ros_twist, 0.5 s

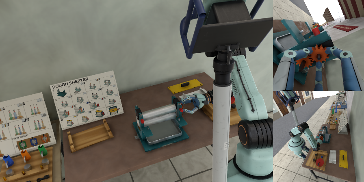R 407 106 151, 2 100 -2, 84 0 54, 37, tips 0 -25 145, 22 15 145, -24 15 145. Base. Camera -491 597 978, 80 -21 -57, -31 -95 -10

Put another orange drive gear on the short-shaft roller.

twist: {linear: {x: 0.000, y: 0.001, z: 0.000}, angular: {x: 0.00, y: 0.00, z: 0.00}}
gripper: {position: 0.059}
thumb: {thumb_x: 0.000, thumb_y: -0.094, thumb_z: 0.041}
index: {index_x: 0.096, index_y: 0.057, index_z: 0.055}
middle: {middle_x: -0.092, middle_y: 0.053, middle_z: 0.054}
cmd_vel: {linear: {x: 0.000, y: 0.000}, angular: {z: 0.000}}
